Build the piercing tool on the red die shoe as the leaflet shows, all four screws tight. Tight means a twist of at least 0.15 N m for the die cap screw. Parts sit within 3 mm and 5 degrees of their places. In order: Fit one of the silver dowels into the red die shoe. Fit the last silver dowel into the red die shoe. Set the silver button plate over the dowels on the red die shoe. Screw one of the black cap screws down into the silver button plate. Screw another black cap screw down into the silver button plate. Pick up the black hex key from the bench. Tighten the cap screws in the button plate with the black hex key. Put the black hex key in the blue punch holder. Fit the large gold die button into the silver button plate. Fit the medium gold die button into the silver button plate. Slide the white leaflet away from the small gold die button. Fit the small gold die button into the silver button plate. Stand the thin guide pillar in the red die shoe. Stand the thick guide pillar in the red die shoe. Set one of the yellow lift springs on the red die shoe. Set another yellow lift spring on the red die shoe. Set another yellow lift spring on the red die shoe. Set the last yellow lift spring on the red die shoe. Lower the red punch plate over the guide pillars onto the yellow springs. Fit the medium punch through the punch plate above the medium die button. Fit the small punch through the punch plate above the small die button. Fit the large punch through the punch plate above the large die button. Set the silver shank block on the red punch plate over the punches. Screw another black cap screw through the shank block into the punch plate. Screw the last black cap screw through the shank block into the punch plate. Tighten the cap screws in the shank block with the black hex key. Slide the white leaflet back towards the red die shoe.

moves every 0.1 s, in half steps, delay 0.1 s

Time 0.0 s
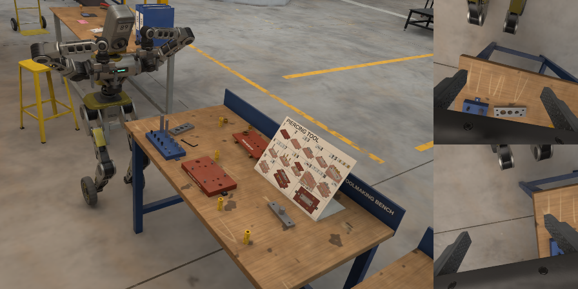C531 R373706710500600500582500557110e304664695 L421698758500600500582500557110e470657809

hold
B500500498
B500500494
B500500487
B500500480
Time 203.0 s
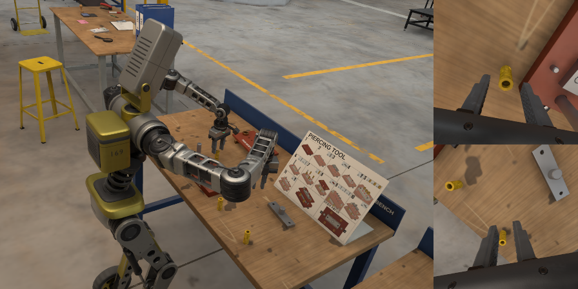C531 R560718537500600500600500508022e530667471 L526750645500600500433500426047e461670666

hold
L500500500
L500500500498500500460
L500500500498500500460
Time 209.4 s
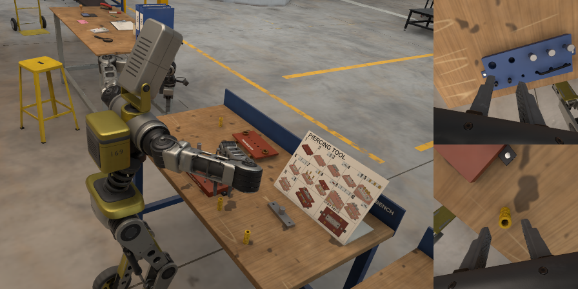C531 R529744553500600500600500505046e540670484 L459718685500600500507500400033e387666681

R500502500
R500518500
R500534500
R500540500
R498536500
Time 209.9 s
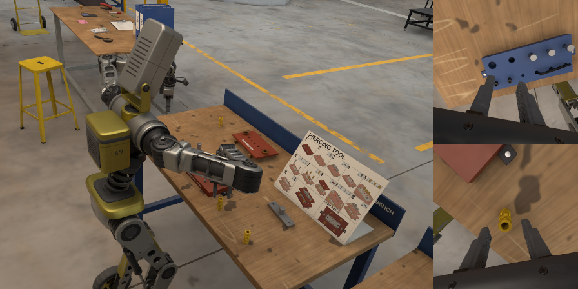C531 R529748553500600500600500505046e540671485 L459718685500600500507500400033e387666681

R498522500
hold
hold
R500498500500500500460
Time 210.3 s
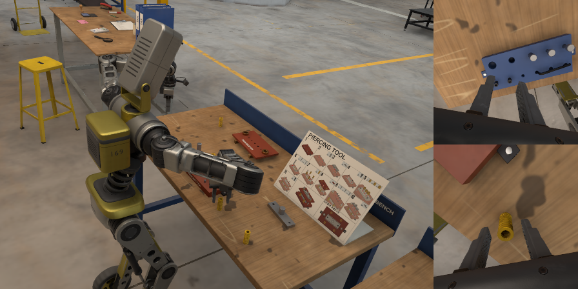C531 R529753553500600500600500505046e541673486 L459718685500600500507500400033e387666681

R500500502500500500460
R500500502500500500460
R500500500
hold
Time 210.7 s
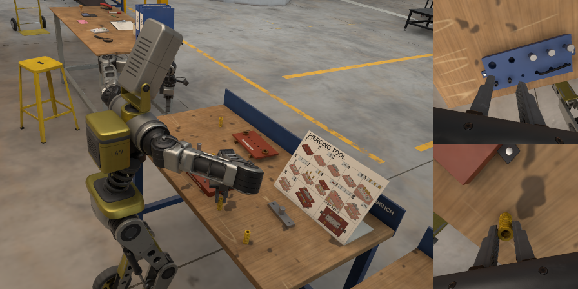C531 R529753553500600500600500505021e541673487 L459718685500600500507500400033e387666681

hold
R499478504
R494454513
R479438543e516470541
R464434575e529458586 Le500496500
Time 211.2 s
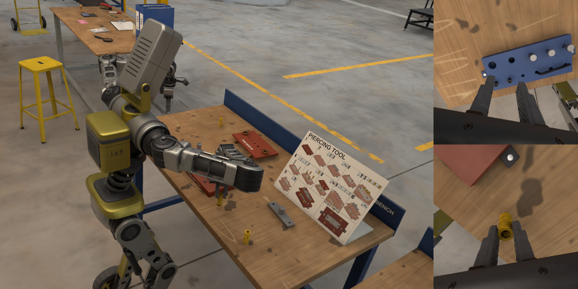C531 R528746556500600500600500505021e541671487 L459718685500600500507500400033e387666681

R452442598e532460616
R447458607e524468631
R450480601e510482627 L500502500
R457500590e501494609
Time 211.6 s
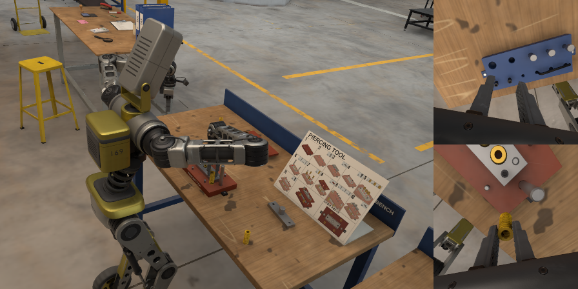C531 R517735577500600499600500505021e547663511 L459718685500600500507500400033e387665681

R473522558
R488536524
R497528506
hold
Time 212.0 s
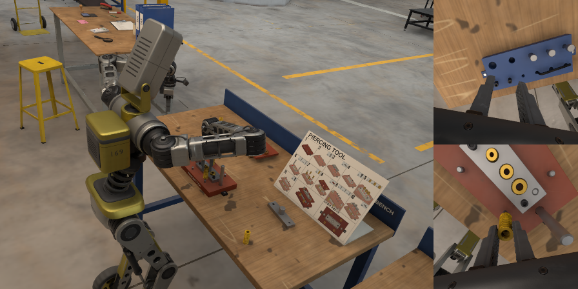C531 R512740588500600500600500505021e547664528 L459718685500600500507500400033e387665681

hold
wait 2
R500504498
R500508498502500498500
R500510500
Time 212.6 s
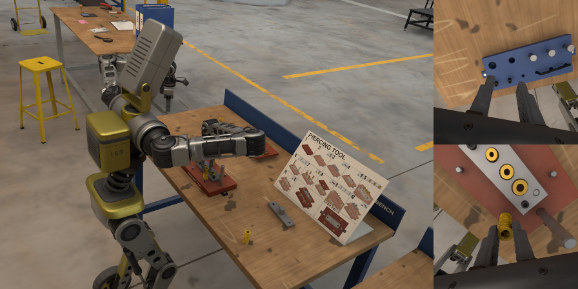C531 R512741588500600500600500505021e547665528 L459718685500600500507500400033e387665681

R500510500
R500510500
R500512500
R500512500
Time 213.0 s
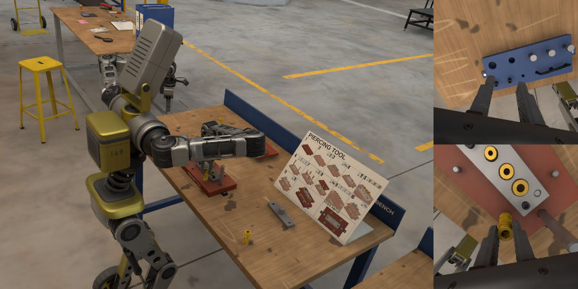C531 R512743588501600501600499505021e547666528 L459718685500600500507500400033e387665681

R500510500
R500508500
R500508500
R500506500
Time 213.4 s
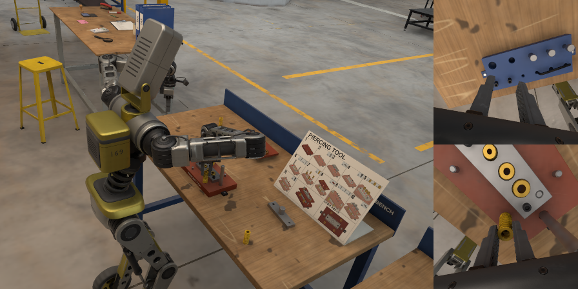C531 R512745588501600501600499505021e548668529 L459718685500600500507500400033e387665681

R500504500500500500512
hold
hold
hold
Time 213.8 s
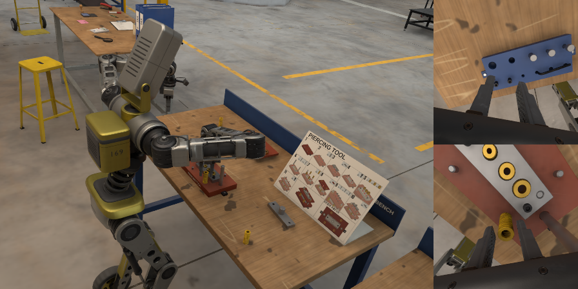C531 R512746588501600501600499505033e548668529 L459718685500600500507500400033e387665681

hold
hold
R500476498502498500500
R501452494502492500513
R505440470504470501500
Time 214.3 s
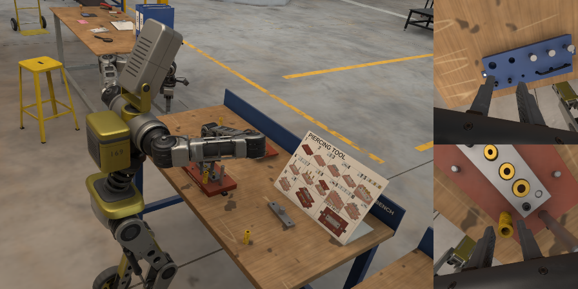C531 R512743588500600502600499507036e548667528 L459718685500600500507500400033e387665681

R510442439506446503500
R517464405508436503500e491492365
R525490382508436503500e473510338
R530502375505436505500
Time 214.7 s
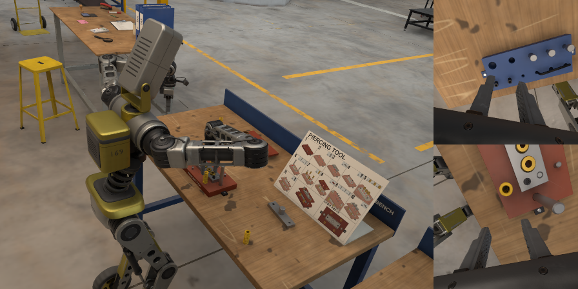C531 R515733572497600507589499545046e547663508 L459718685500600500507500400033e387665681

R536504376505436507500
R545504382505436507500
R552504387505436507500
R564506389503436507500
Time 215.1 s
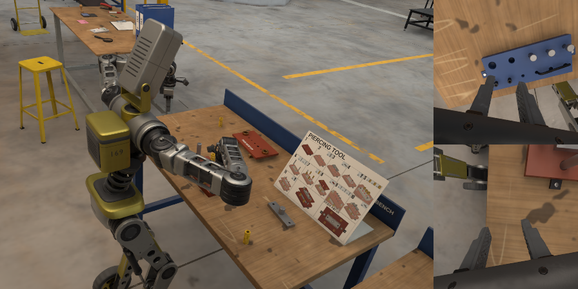C531 R524733545489599509558499582046e531671471 L459718685500600500507500400033e387665681

R574506390501436508500
R581504395499436508500
R587506400499436508500
R583520412499436508500
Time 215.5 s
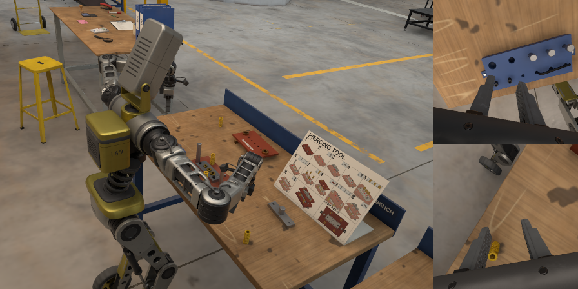C531 R540734522480598503513499599046e515677457 L459718685500600500507500400033e387665681

R570534428497440508500
R546540455495454505500
R522540479495470503500
R509526493498484502500
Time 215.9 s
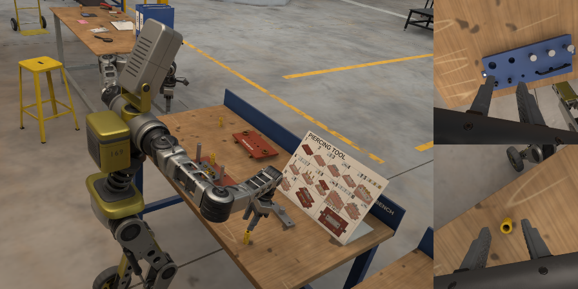C531 R552741508475597494474500596046e517677459 L459718685500600500507500400033e387665681

hold
hold
hold
R500518500
R500538500500500498500
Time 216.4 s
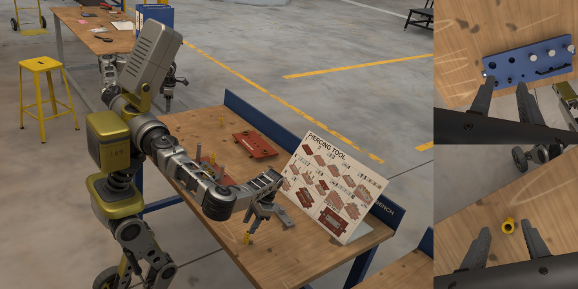C531 R553743508475596492469500595046e519677460 L459718685500600500507500400033e387665681

R500544500
R500538502
R500522502
hold
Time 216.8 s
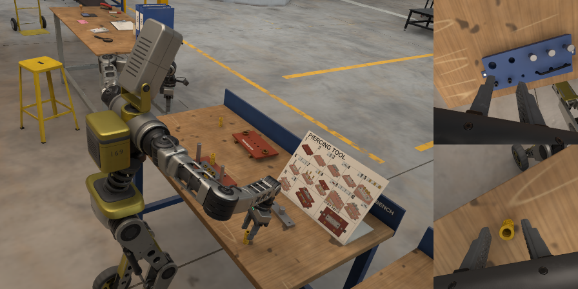C531 R553752508476597492469500595046e520677461 L459718685500600500507500400033e387665681

hold
R500500500500500500460
R500500500500500500460
R500500500500500500460
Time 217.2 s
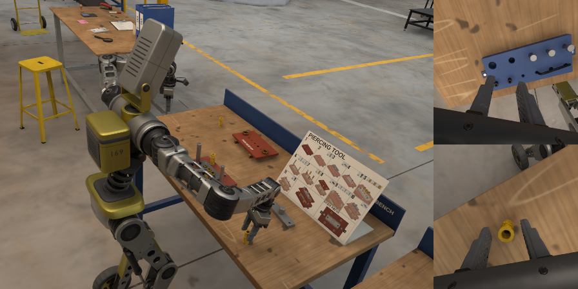C531 R553753508476597492469500595029e521677461 L459718685500600500507500400033e387665681

R500500500500500500479
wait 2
R499476504
R502452514
R506446552
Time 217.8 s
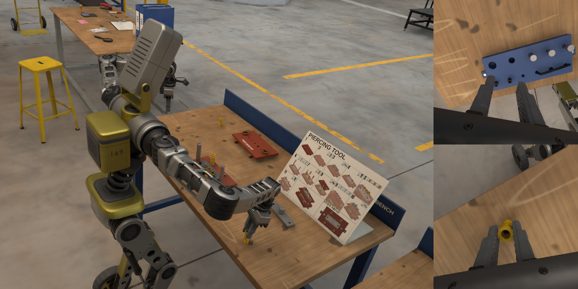C531 R553751509476597492469500595021e520677461 L459718685500600500507500400033e387665681

R508450592
R508464617
R506478627
R500484630500500500500e568482598
